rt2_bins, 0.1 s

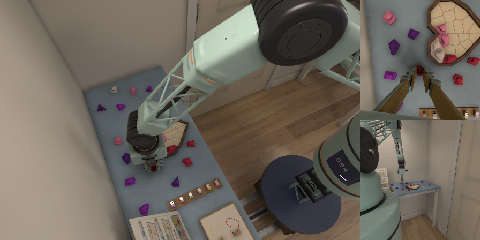R 817 -348 32, -1 0 -100, -99 16 1, 24. Base. Camera 860 -7 986, -22 -45 -87, -90 43 1

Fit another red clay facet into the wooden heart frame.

0 128 128 136 128 128 128 226 128 128 128
